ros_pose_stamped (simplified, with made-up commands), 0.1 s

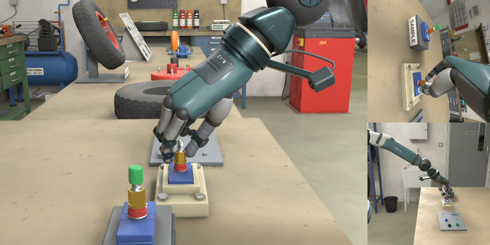R 621 -144 63, 14 -43 -89, 95 30 0, 7, tips 15 30 124, 15 63 126, 6 42 72. Camera 787 335 240, -32 -91 -26, -94 34 -1
pose: {position: {x: 0.6210, y: -0.1442, z: 0.0635}, orientation: {x: 0.574, y: 0.785, z: -0.137, w: 0.189}}
gripper: {position: 0.0073}
thumb: {thumb_x: 0.0151, thumb_y: 0.0305, thumb_z: 0.1241}
index: {index_x: 0.0154, index_y: 0.0634, index_z: 0.1256}
middle: {middle_x: 0.0061, middle_y: 0.0422, middle_z: 0.0724}

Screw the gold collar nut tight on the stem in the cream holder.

pose: {position: {x: 0.6213, y: -0.1441, z: 0.0635}, orientation: {x: 0.575, y: 0.784, z: -0.137, w: 0.188}}
gripper: {position: 0.0038}
thumb: {thumb_x: 0.0151, thumb_y: 0.0345, thumb_z: 0.1241}
index: {index_x: 0.0154, index_y: 0.0574, index_z: 0.1256}
middle: {middle_x: 0.0060, middle_y: 0.0432, middle_z: 0.0745}
